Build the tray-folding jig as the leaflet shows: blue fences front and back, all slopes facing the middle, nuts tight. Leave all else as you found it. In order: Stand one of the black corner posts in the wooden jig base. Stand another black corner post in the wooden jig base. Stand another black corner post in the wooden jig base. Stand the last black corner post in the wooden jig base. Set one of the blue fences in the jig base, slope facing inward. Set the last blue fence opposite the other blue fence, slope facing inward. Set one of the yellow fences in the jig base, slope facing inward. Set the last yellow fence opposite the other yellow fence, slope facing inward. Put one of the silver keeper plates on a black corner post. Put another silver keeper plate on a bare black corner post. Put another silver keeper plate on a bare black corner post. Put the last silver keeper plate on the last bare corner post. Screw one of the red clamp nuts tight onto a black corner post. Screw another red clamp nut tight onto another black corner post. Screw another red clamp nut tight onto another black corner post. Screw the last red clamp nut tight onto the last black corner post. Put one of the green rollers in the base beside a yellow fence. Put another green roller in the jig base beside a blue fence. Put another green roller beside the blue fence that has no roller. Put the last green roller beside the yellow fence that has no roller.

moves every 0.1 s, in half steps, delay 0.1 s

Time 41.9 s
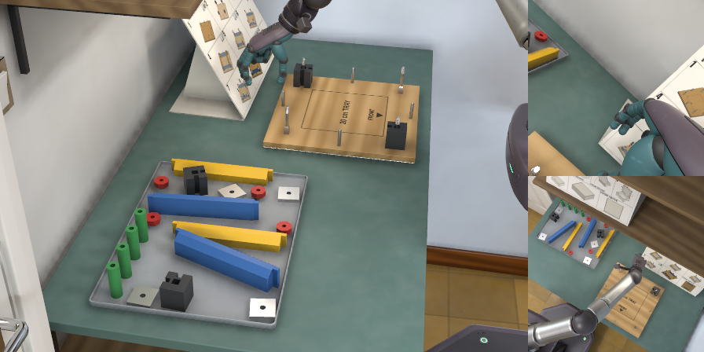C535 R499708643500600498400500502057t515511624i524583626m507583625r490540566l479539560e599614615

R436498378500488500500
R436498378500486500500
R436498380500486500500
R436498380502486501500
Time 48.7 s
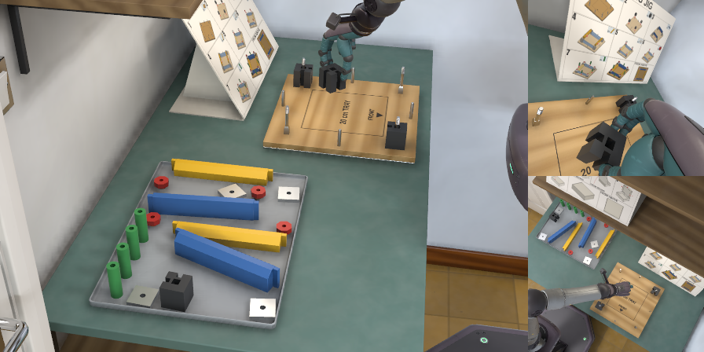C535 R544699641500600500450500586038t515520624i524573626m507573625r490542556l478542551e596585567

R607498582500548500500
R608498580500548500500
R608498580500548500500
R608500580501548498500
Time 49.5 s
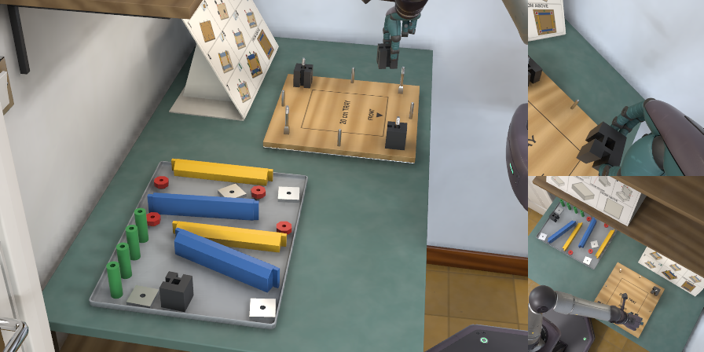C535 R579699669500600500504500600038t515520624i524573626m507573625r490542556l478542551e590591573

R565528546500528500500
R538526526
hold
hold
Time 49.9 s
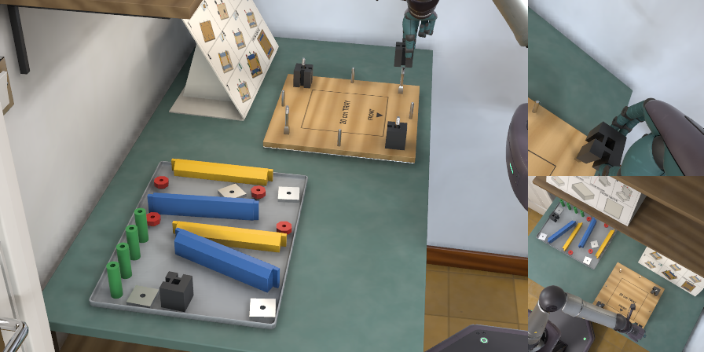C535 R589704677500600500519501598038t515520624i524573626m507573625r490542556l478542551e587596580

hold
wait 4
R501500496
hold
hold
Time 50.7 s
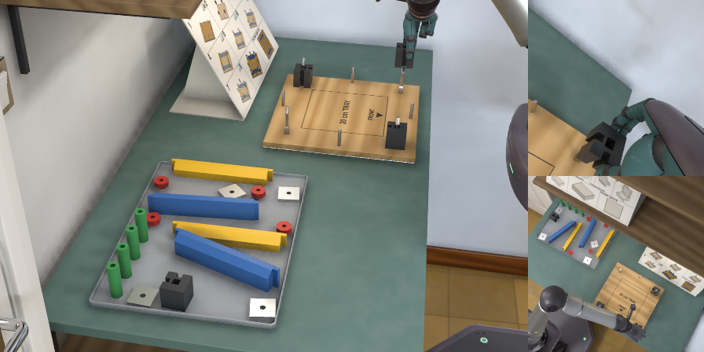C535 R590704677500600500519500598038t515520624i524573626m507573625r490542556l478542551e587597580

hold
R502500501499502502500
R504506501
R504522501501502503500
R502538501501502503500
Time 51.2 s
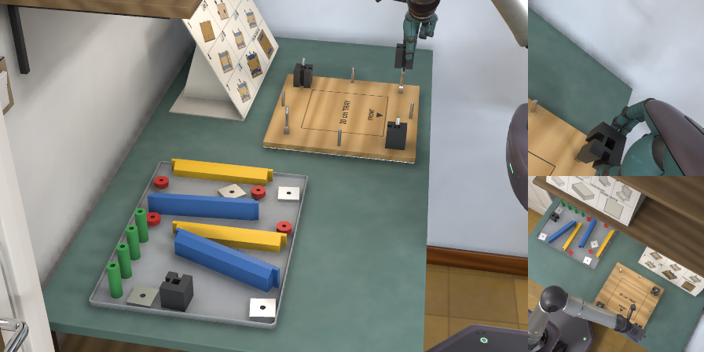C535 R590705677499600500520501598038t515520624i524573626m507573625r490542556l478542551e586597581

R503552499
R501558498
R503556499
R503550499
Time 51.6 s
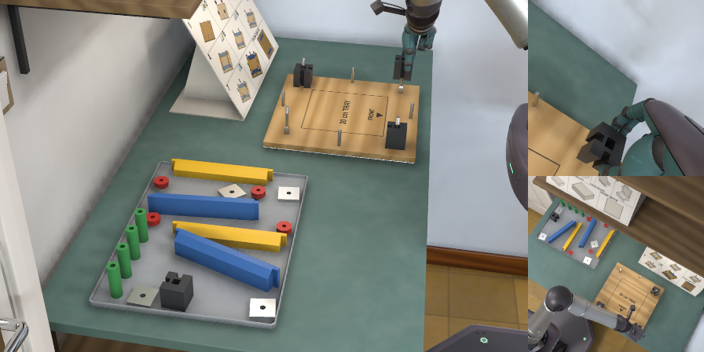C535 R590714677499600500521500598038t515520624i524573626m507573625r490542556l478542551e585600585

R501544498
R501538498
R503532499
R503528499
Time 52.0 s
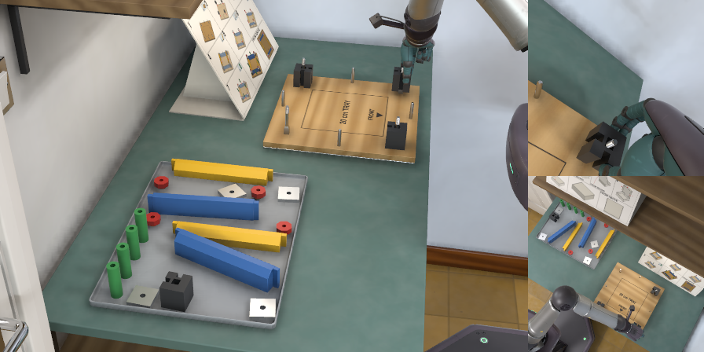C535 R590721677498600500521500598038t515520624i524573626m507573625r490542556l478542551e583605589

hold
hold
R501502498
hold
hold
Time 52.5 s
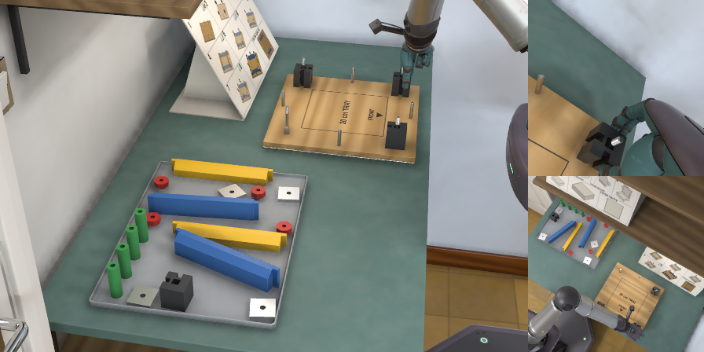C535 R590724677498600500521500598038t515520624i524572626m507573625r490542556l478542551e582607590

hold
Rt502515497i499492498m499493498
Rt501500500i500499500m500499500
R503500499t500498500i500502500m500502500
Rt500496500i500504500m500504500
Rt500492500i500511500m500510500r500499502l500499501
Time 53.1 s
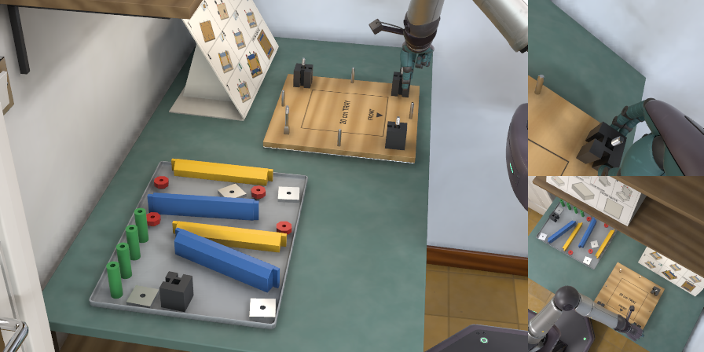C535 R590724677498600500521500598042t515517625i524574626m507574625r490542556l478542551e582607590

Rt500492500i500509500m500509500r500497503l501498505
Rt500496500i500505500m500505500r500499506l500499504
Rr500499504l501498504
Rt500501500r500500503l500499504
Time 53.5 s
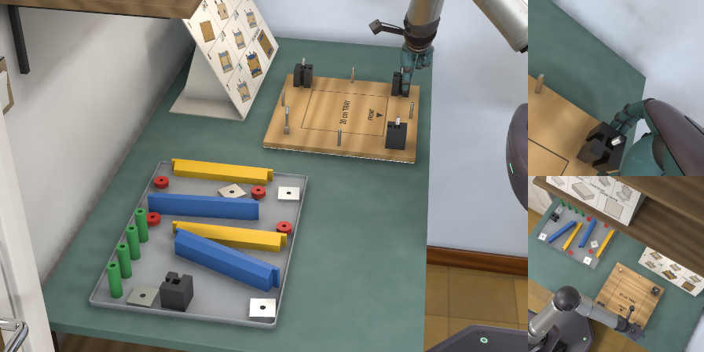C535 R590724677498600500521500598058t515510625i524583626m507583625r490540559l478540554e582607591

R501498498t500501500r500500502l501499504
R501482498r500500502
R501456498r500500502
R495428490500498500500r500500502l500500501
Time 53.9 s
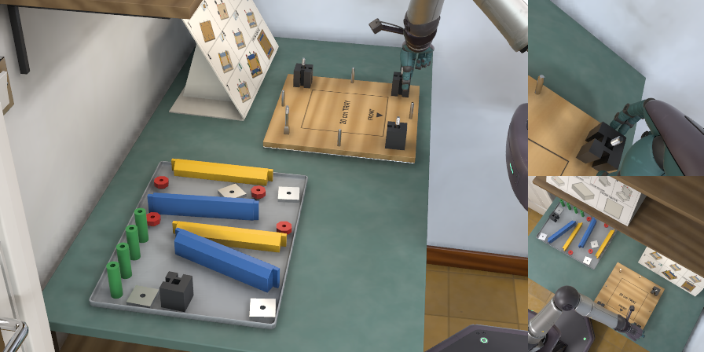C535 R590724677498600500521500598057t515511624i524583626m507583625r490540563l479539558e582607590

R485408476500494500500r500500502
R467416448500488500500
R445444420500482500500r500500501
R430474395500476500500
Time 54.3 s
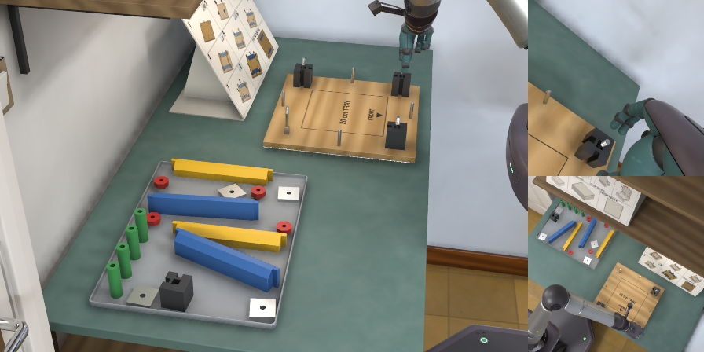C535 R586709672498600500517500599057t515511624i524583626m507583625r490540565l479539559e585599581

R422490384500474500500
R420496381500472500500
R420498381500472500500
R420500381498472499500
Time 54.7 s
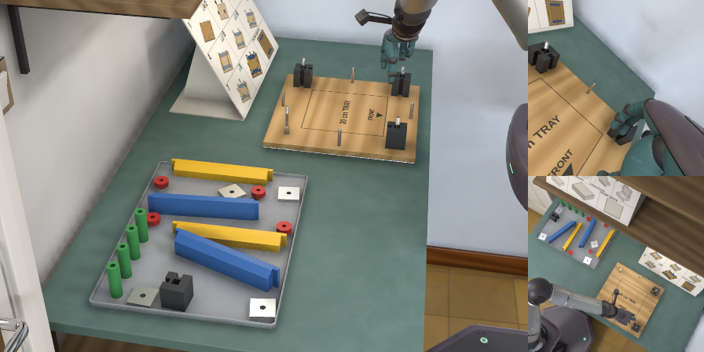C535 R573707653499600500501500600057t515511624i524583626m507583625r490540566l479539559e584594565

R420500381498472499500
R420500381500472500500
R418500383500472500500
R419500381500472500500
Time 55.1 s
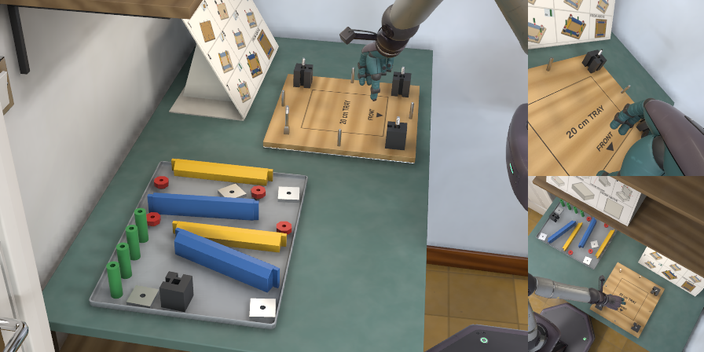C535 R559707633499600500485500599057t515511624i524583626m507583625r490540566l479539559e584592549

R418500383500472500500
R420500381500472500500
R420500381498472499500
R420498383498472499500
